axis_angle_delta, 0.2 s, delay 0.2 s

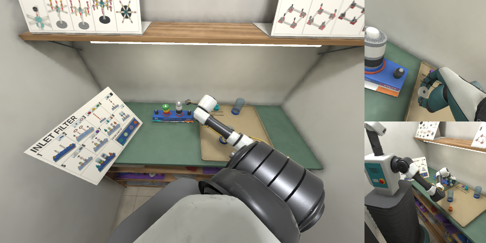R 406 -498 70, 0 0 -100, 63 -78 0, 23, tips 15 27 124, 24 64 126, 6 66 125, -10 40 60, -21 40 54. Base. Head -38 50. Camera 57 -53 669, 50 -39 -77, -62 -79 1

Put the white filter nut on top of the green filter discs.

position: 2.6 7.4 6.0; rotation: 0.06 0.02 1.00 3.9; gripper: 0.8; thumb: 0.2 0.9 -0.2; index: -0.1 -0.5 -0.2; middle: 0.0 -0.3 -0.1; ring: 0.0 0.1 -0.2; little: 0.0 0.2 -0.3
base: 0.0 0.0 0.0
